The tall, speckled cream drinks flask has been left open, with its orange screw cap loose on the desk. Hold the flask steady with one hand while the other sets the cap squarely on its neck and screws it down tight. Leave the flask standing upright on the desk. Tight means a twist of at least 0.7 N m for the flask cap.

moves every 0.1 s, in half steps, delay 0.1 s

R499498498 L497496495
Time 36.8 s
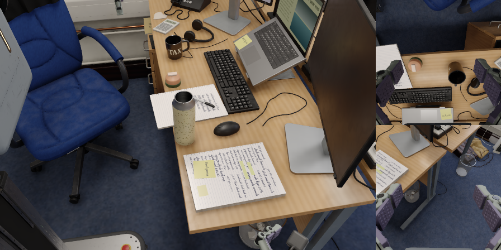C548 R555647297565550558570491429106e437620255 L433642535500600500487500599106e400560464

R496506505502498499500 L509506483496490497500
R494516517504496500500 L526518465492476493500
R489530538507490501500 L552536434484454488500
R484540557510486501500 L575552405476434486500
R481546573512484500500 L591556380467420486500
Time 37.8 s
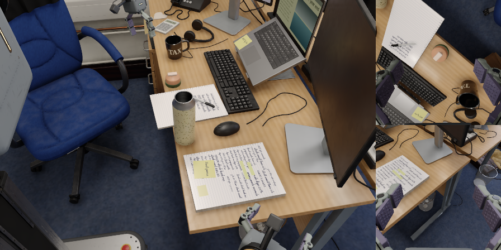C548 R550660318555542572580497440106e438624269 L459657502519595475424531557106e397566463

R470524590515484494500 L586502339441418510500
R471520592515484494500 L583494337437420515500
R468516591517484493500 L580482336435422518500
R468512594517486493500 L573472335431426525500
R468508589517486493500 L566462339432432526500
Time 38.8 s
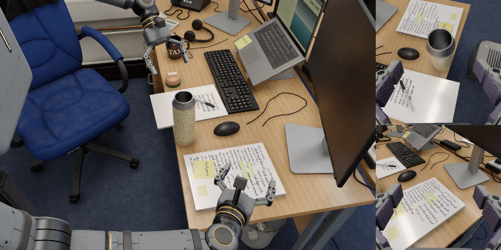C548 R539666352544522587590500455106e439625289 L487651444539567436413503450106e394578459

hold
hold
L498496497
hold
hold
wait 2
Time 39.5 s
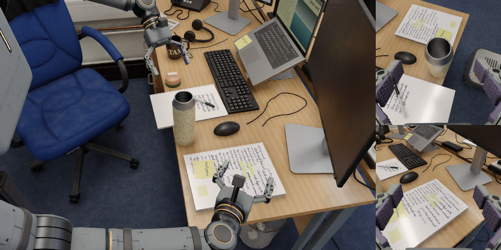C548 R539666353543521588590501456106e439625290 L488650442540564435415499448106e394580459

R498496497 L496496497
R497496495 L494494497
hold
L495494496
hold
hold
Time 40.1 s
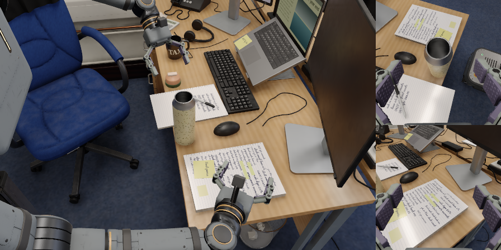C548 R539665353543521588590501456106e439625290 L488649441540564435415500448106e394578459

hold
R497500499 L496500497
R497512499e503514501 L496512497e500516500
R497530499e503532501 L496530497e500532500
R498548497e504548500 L496548497e499552498
R499556498e504554500 L499556498e500564496
R499554498e504556500 L499554498e499560498
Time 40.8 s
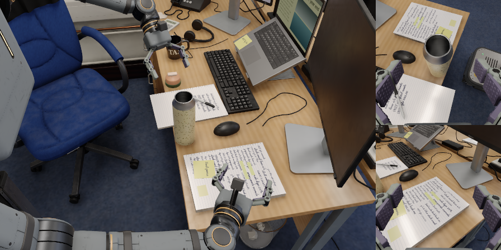C548 R538670353543521588590501456106e439629290 L487654441540564435415500448106e393582459

R499542498e501548502 L499542498e501544502
hold
R498508497
hold
hold
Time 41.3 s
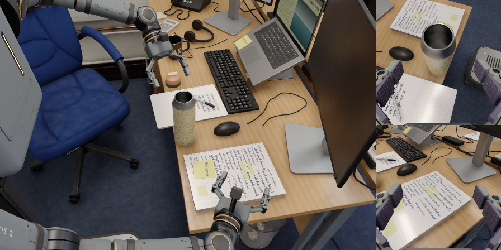C548 R539678353543521588590501456106e439637290 L488662441540564435415500448106e394590459

hold
L498500497
L503510489
L509524479
L516538468502502499500
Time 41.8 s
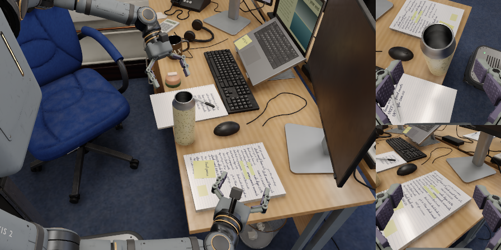C548 R539678353543521588590501456106e439637290 L488662441539564434415499448106e394592459

L520548459502504499500
L526554453
L529554449502504499500
L525548451
R497498499 L523540455
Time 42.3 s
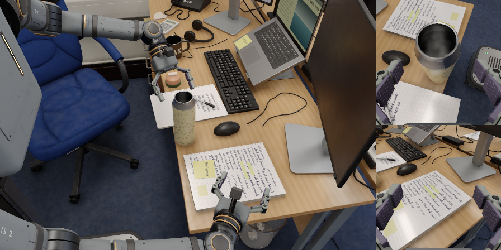C548 R539678353543521588590501456106e439637290 L492672434538564434413500450106e396610449

L515530466
L511520475
hold
hold
L498498497500500500500
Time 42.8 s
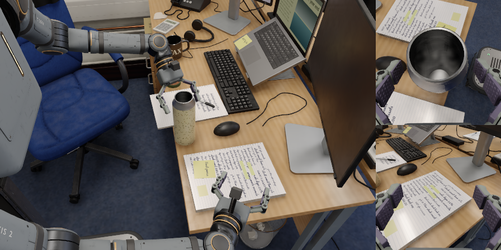C548 R538678353543521588590501456106e439637290 L496679427538564434413500450106e400619442

L498498497500500500460
L498498497500500500460
L499498498500500500460
L497498499500500500460
L497498499500500500460
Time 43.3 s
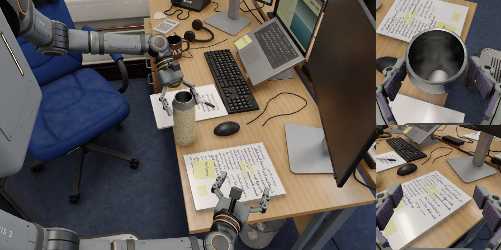C548 R538678353543521588590501456106e439637290 L496679427538564434413500450087e400619441

L496498497500500500460
L496498497500500500490
L496498497500500500490
L496498497500500500490
hold
hold
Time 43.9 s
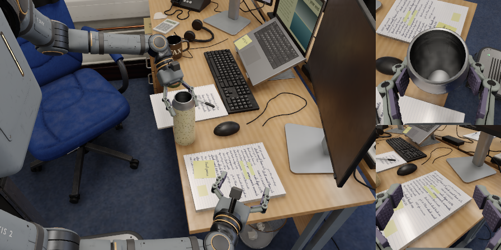C548 R538678353543521588590501456106e439637290 L496679427538564434413500450075e400619441

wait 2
L507482492
L519466480
L545454458
L566456438
L583464424
L591472417
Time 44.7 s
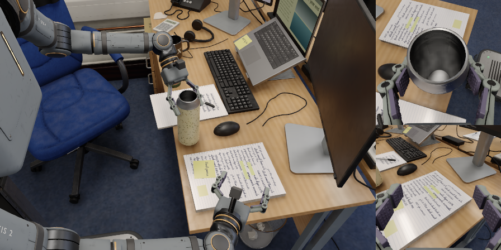C548 R538678353543521588590501456106e439637290 L500675424538565434413500450075e403621440

L593480416
L593486416
L591490417
L591492417
L591494417
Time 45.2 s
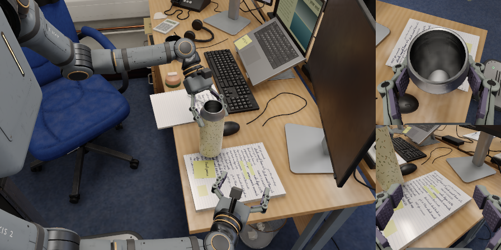C548 R539678353543521588590501456106e439637290 L521671406538564433413500451075e420630424

L592496414
L592500414
L589502418
L578506426
L565508441
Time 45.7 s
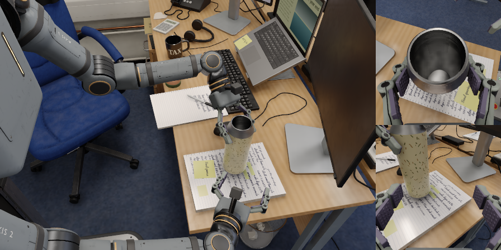C548 R539678353543521588590501456106e438637290 L540671389537564433413500451075e439629409

L545510457
L527510474
L511508487
L503504496500500500531
hold
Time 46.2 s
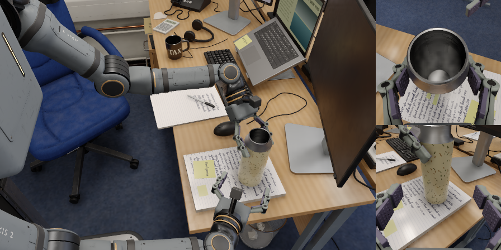C548 R539678353543521588590501456106e438637290 L550674380538564433413500451075e449625402

hold
hold
hold
hold
hold
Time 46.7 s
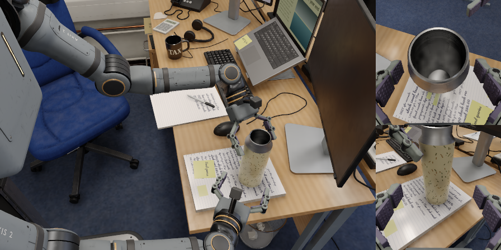C548 R538678353543521588590501456106e439637290 L551674380538564433413500451106e450624402

L497498499
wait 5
L497498499
hold
hold
L487492521
L473486545
L453482579
L438480601
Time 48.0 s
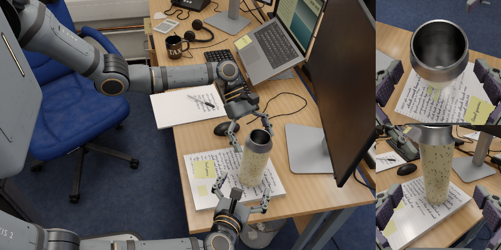C548 R539678353543521588590501456106e439637290 L549674382538565434413500451106e449625404

L429484618
L424486623
L424492625
L423496624500500500500
L424500625501494502500
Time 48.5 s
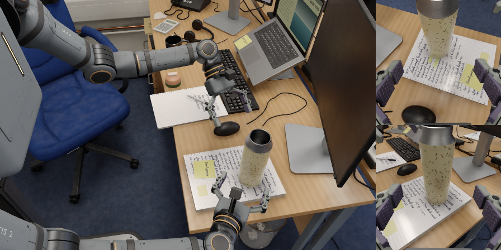C548 R538678353543521588590501456106e439637290 L536671405538565434413500450106e437627419

L424504625499488503500
L425506624500474504500
L425508624500464504500
L425510624502456503500
L425512624502452503500
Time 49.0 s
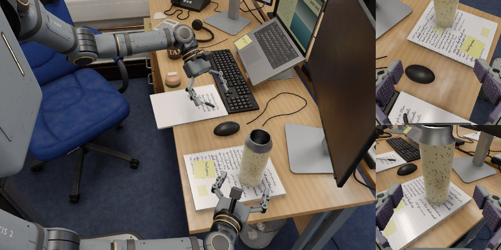C548 R538678353543521588590501456106e439637290 L521672431544566439420498441106e421623435

L425514624503452505500
L425516624501452506500
L425520624501452506500
L425522624503450505500
L426524622503450505500
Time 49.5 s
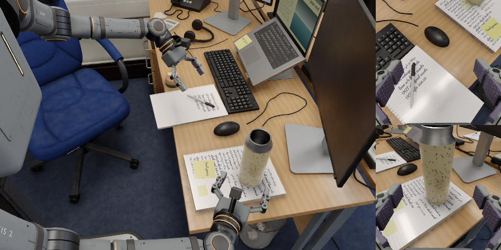C548 R538678353543521588590501456106e439637290 L504676460560568459447496415106e402612448

L428524621503450505500
L430526617503450505500
L432526612503450505500
L435528605503450505500
L438530599503450505500
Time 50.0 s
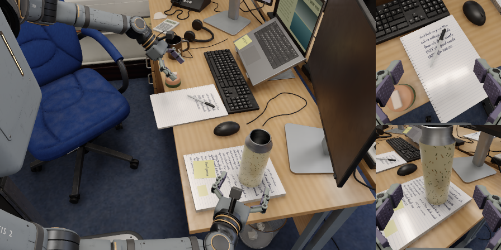C548 R538678353543521588590501456106e439637290 L490682484568571483480496402106e393602454

L444530589503450505500
L449530581503450505500
L456530568503452505500
L462530558504452507500
L471530542504454507500
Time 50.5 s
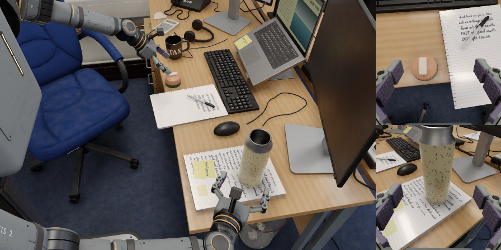C548 R538678353543521588590501456106e439637290 L480689502567574508514497401106e390600454

L479526528503458505500
L487518514504466503500
L494510506503476501500
L497504502501486502500
hold
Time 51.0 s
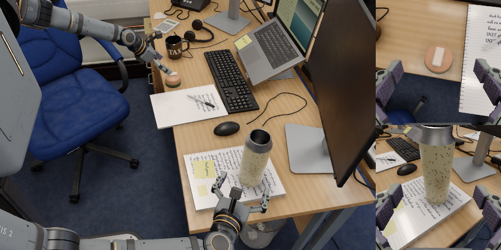C548 R538678353543521588590501456106e439637290 L476693507560576525539500408106e389603452

L499498498
hold
hold
hold
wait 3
L498496497
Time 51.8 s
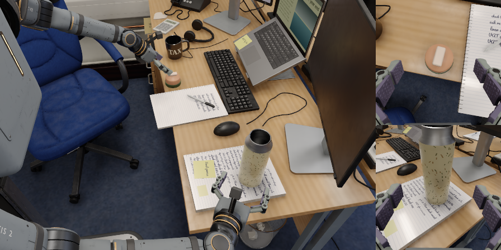C548 R538678353543521588590501456106e439637290 L477694507559576526540500408106e389604452

hold
hold
hold
R507496517499498498500 L506510499502496499500
R516496537 L513524502502490499500
R527494561501496497500 L521542504502484499500
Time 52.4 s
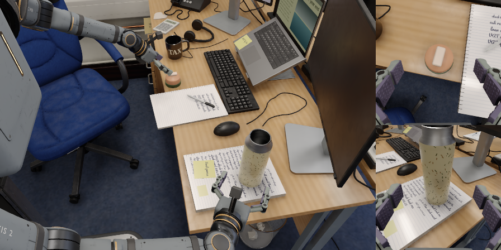C548 R539678354543521588590500456106e439637290 L477694507559576527541500409106e389604452

R534496573500496500500 L523552508502480499500
R536494581500496500500 L525560507502476499500
R536494581500496500500 L522562506502476499494
R531494576 L516558505502480499500
R528496567500498500494 L511552503500484500488
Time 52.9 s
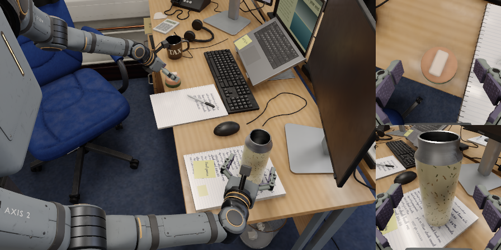C548 R545677368540520589591500459106e451632298 L481705509556575534552500415106e399617444

R522496552 L507540501
R515498535498500501500 L504528500
hold
R501496506 L499504498
R497496499
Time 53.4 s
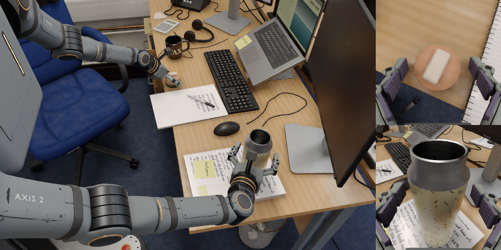C548 R550677379540520590591500460100e462624304 L484713510554575538558500419094e409622439

R497496499500500500460 L498496497502500499460
R498498497500500500460 L498496497502500499460
R499498498500500500460 L499496498500500500460
R498496497500500500460 L499496498500500500460
R498496497500500500490 L499496498500500500460
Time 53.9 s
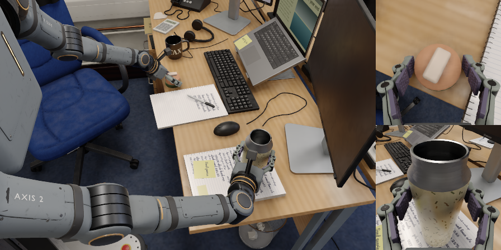C548 R550677379540521589591500460076e462623304 L484714510554575538558500419071e410622439

R496496497500500500490 L498496497500500500490
R496496497500500500490 L498496497500500500490
L498496497500500500490
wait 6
R496494497
hold
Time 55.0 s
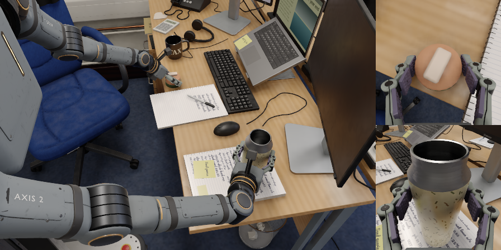C548 R550677379540521589591500459076e462623304 L484714510554575538558500419070e410622439

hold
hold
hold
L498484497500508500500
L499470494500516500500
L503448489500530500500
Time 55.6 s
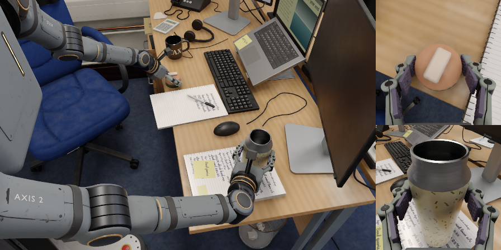C548 R550677379539521589591500460076e462624304 L484714510554575538558500418070e410622439

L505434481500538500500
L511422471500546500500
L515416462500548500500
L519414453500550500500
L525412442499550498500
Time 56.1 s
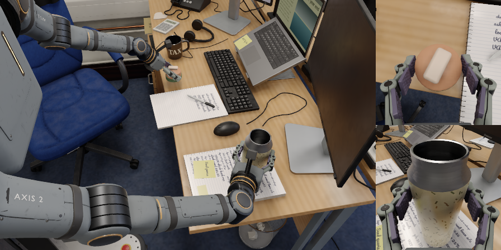C548 R550677379539521589592500460076e462624304 L485702507561576524536501407071e400615445

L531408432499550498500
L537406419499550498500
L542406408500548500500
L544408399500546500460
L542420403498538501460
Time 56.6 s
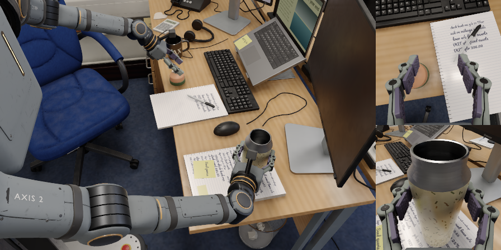C548 R550677379539521589591500460076e462624304 L492684494566575502502501400060e393603454

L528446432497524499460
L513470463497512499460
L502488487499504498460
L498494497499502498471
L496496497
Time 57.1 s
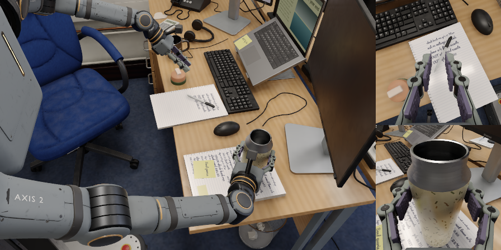C548 R550677379540521589591500460076e462624304 L498674481565576491486501401015e393595457

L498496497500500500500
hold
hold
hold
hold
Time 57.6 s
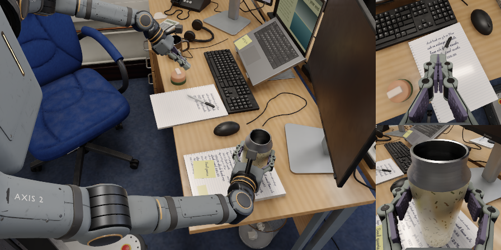C548 R550677379540521589591500460076e462624304 L498674481565575491486500401000e393595457

R496496497 L490496510500492500540
L482494526500484500540
L471498546500472500540
L464506562500464500540
L458518572500458500540
L457530575500456500540
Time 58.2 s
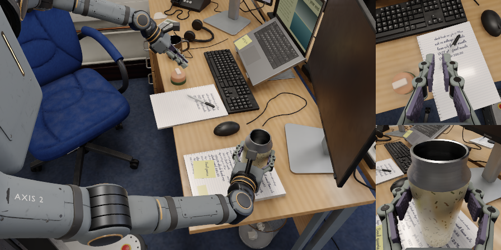C548 R550677379540521589591500460076e462624304 L495675488566576499498500400019e392591459

L456544577500454500540
L455556576502454499540
L458566572502456499540
L462568563502462499532
L471560546500470500500
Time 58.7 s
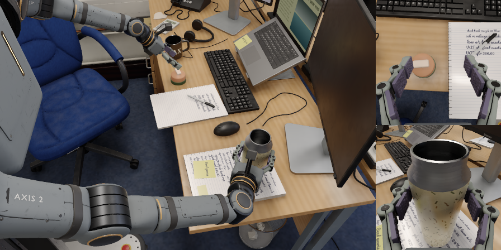C548 R550677379540521589591500460076e462624304 L487684504563575519529500404088e391599455

L478546531501478502500
L486526517
hold
hold
hold
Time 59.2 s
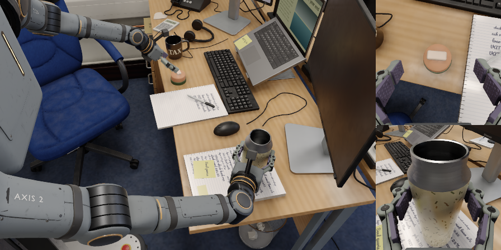C548 R550677379540521589591500460076e462624304 L483693511559576528543500410106e394608450

hold
L508514502500490500500
L517536509502480499500
L526562513502470499500
L530576513502464499494
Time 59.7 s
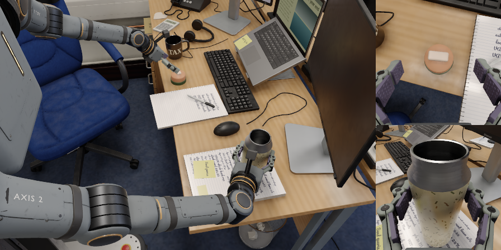C548 R550677379540521589591500459076e462624304 L484696512558576531547500412106e397611448

L528580509500466500500
L522574506500472500488
L513556502500480500500
L506536499501486502500
L503518496
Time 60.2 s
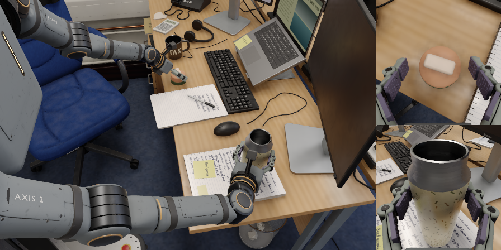C548 R550677379540521589591500459076e462624304 L489711515551575542564499423094e418620439

hold
hold
L496496497500498500460
L496494497500500500460
L496494497500500500460
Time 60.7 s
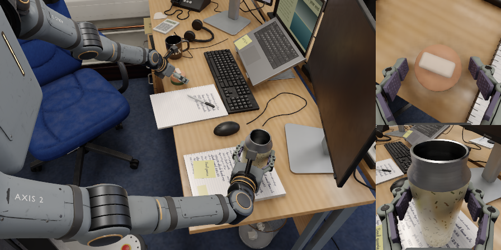C548 R550677379540521589591500460076e462624304 L490714515549576544567500425094e424620438

L498494497502500499460
L498494497502500499460
L497496495500500500460
L497496495500500500490
L496496497500500500490
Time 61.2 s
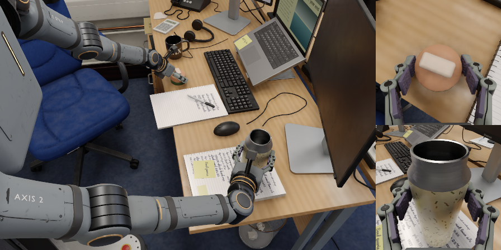C548 R550677379540521589591500460076e462624304 L489714515549575544567500425071e424620438

L496496497500500500490
hold
hold
hold
hold
hold
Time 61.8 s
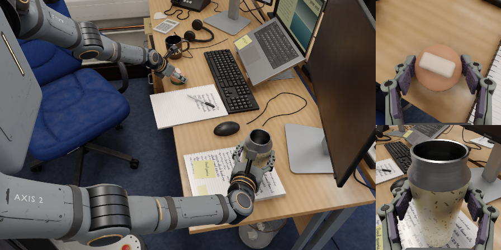C548 R550677379540521589591500460076e462624304 L489714515549575544567500425071e425620438

L499478494500508500500
L500458491500516500500
L505428484500530500500
L509408467499540498500
L519392448499548498500
L525386431499550498500
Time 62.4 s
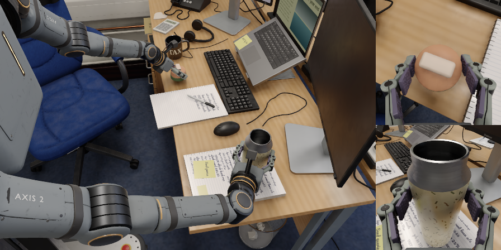C548 R550677380539521589591500460076e462624304 L490708514552576539559501419071e412619441

L533388415499550498500
L538392403497548499500
L542398394497544499500
L543404389497542499500
L545410383497538499500
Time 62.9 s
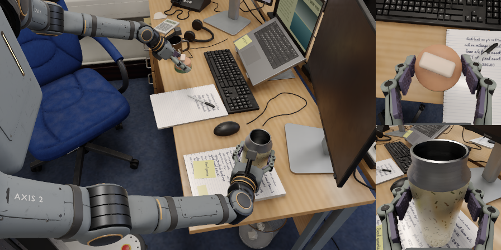C548 R550677379539521589591500460076e462623304 L497684498563575519527501404071e396607451

L545416381498536501500
L547422380498534501500
L548426377500532500500
L548430377499530498500
L549434374499528498500
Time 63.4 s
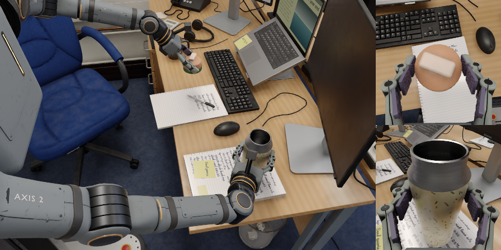C548 R550677379540521589591500460076e462624304 L507668475565576502503500400071e394597457

L550440373497526499500
L551446370499524498500
L551452370500524500500
L553456369500522500500
L553462369500522500500
